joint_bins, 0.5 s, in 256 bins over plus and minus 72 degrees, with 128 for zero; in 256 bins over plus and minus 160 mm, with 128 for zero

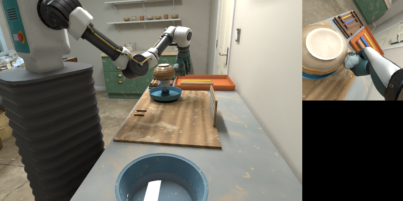R joints 35 26 85 36 -96 -39, 543 -379 154, -9 -22 -97, 78 59 -21, 0, tips 17 46 121, 22 59 125, 4 55 125, -13 51 122, -28 54 109. Torso joints 449. Base. Camera -405 -890 412, 73 58 -36, 60 -80 -5

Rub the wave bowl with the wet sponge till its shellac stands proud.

111 137 155 123 128 155 0 128 128 128 128 128 128 128 128 128 128 128 128 128 128 128 128 128 128 128
